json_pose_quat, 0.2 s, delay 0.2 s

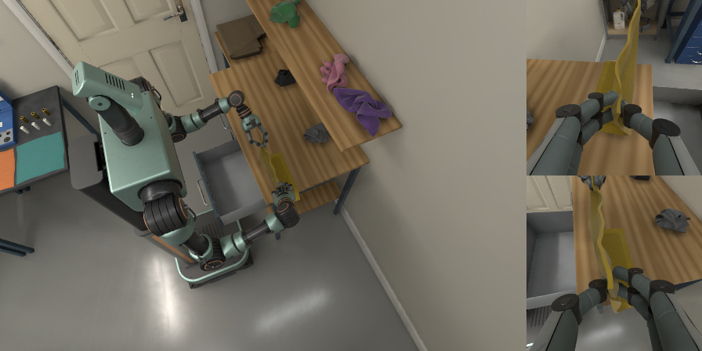R 469 -121 955, 20 72 -66, 98 -15 14, 0, tips 0 -7 147, 12 7 148, -12 6 147. L 469 114 961, 21 -72 -66, -98 -15 -14, 0, tips 0 8 146, 12 -3 147, -12 -4 147. Base. Camera 277 -608 2148, 10 43 -90, 93 -35 -6
{"right": {"position": [0.469, -0.121, 0.955], "rotation": [0.218, -0.673, -0.615, -0.349], "gripper": 0.000, "thumb": [0.000, -0.007, 0.147], "index": [0.012, 0.007, 0.148], "middle": [-0.012, 0.006, 0.147]}, "left": {"position": [0.469, 0.114, 0.961], "rotation": [0.218, 0.673, -0.614, 0.351], "gripper": 0.000, "thumb": [0.000, 0.008, 0.146], "index": [0.012, -0.003, 0.147], "middle": [-0.012, -0.004, 0.147]}, "base": [0.000, 0.000, 0.000]}

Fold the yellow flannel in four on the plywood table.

{"right": {"position": [0.449, -0.123, 0.931], "thumb": [0.000, 0.019, 0.132], "index": [0.012, -0.015, 0.137], "middle": [-0.012, -0.013, 0.138]}, "left": {"position": [0.448, 0.112, 0.934], "rotation": [0.218, 0.673, -0.614, 0.350], "thumb": [0.000, -0.015, 0.133], "index": [0.012, 0.014, 0.137], "middle": [-0.012, 0.015, 0.138]}}
